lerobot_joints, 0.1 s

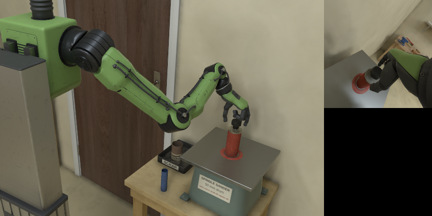R joints 25 38 85 -100 69, 510 -516 389, 0 0 -100, 13 -99 0, 43, tips 15 7 124, 15 86 126, 7 43 73, -10 40 65. Torso joints 893. Base. Camera -687 -791 1057, 79 40 -46, 47 -88 4
{"j1.pos": 24.9, "j2.pos": 38.2, "j3.pos": 84.7, "j4.pos": -100.0, "j5.pos": 68.9, "grip.pos": 45, "thumb_x.pos": 15.0, "thumb_y.pos": 6.6, "thumb_z.pos": 124.2, "index_x.pos": 15.4, "index_y.pos": 86.4, "index_z.pos": 125.7, "middle_x.pos": 6.6, "middle_y.pos": 43.3, "middle_z.pos": 73.0, "ring_x.pos": -9.9, "ring_y.pos": 40.4, "ring_z.pos": 64.8, "t1.pos": 893.3, "forward.pos": 0.0, "left.pos": 0.0, "turn_left.pos": 0.0}

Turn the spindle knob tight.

{"j1.pos": 22.2, "j2.pos": 37.8, "j3.pos": 89.9, "j4.pos": -103.1, "j5.pos": 70.6, "grip.pos": 45, "thumb_x.pos": 15.4, "thumb_y.pos": 6.9, "thumb_z.pos": 124.3, "index_x.pos": 15.4, "index_y.pos": 87.4, "index_z.pos": 125.7, "middle_x.pos": 6.6, "middle_y.pos": 43.2, "middle_z.pos": 73.2, "ring_x.pos": -9.9, "ring_y.pos": 40.2, "ring_z.pos": 65.6, "t1.pos": 893.3, "forward.pos": 0.0, "left.pos": 0.0, "turn_left.pos": 0.0}
